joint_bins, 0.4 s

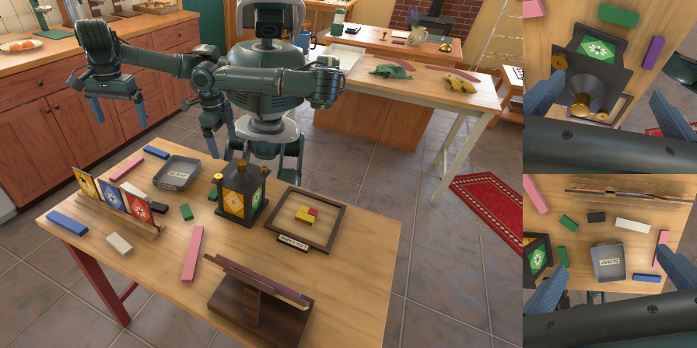R joints 123 57 -97 92 -71 110 -142, 440 -320 1121, 0 0 -100, 0 -100 0, 110. L joints 110 -4 -91 90 -71 100 -8, 346 -73 1019, 4 20 -98, -98 19 0, 106. Torso joints 344. Base. Camera 1040 135 1510, -76 -10 -64, -16 99 3

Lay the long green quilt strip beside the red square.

128 128 128 128 128 128 128 255 99 104 102 118 102 102 137 246 128 128 128 128
